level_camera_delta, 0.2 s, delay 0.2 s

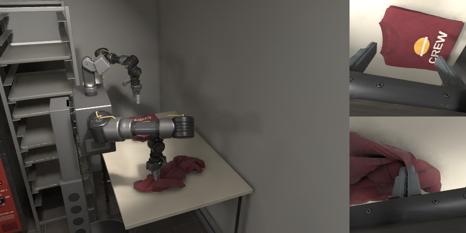R -93 979 1281, -1 100 0, -67 0 -74, 3. L -279 778 1944, 0 100 0, -35 0 94, 110. Base. Camera 1079, 0 43 90, 100 -1 0

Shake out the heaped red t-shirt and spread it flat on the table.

R514508447499531500497 L500499500 B500500500
